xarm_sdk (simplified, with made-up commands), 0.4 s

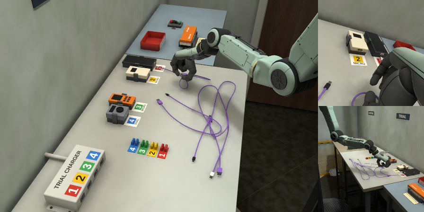R 399 -513 895, 13 2 -99, 61 -79 6, 6, tips 22 39 128, 24 74 130, 8 53 90, -13 48 79. Base. Camera 524 590 1620, -2 -78 -62, -100 3 1
arm.set_servo_cartesian([398.9, -513.4, 894.6, 176.3, -6.7, 37.9])
arm.set_gripper_position(41)
arm.move_thumb(22.3, 38.6, 128.4)
arm.move_index(24.0, 73.8, 130.4)
arm.move_middle(8.0, 52.6, 90.0)
arm.move_ring(-13.3, 48.4, 79.4)
base.move(0.0, 0.0, 0.0)

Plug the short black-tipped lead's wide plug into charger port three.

arm.set_servo_cartesian([398.0, -513.5, 895.5, 176.2, -6.8, 37.9])
arm.set_gripper_position(39)
arm.move_thumb(22.5, 38.8, 128.4)
arm.move_index(24.0, 74.0, 130.4)
arm.move_middle(7.2, 52.7, 89.6)
arm.move_ring(-13.2, 48.3, 79.5)
base.move(44.7, -0.8, -1.9)
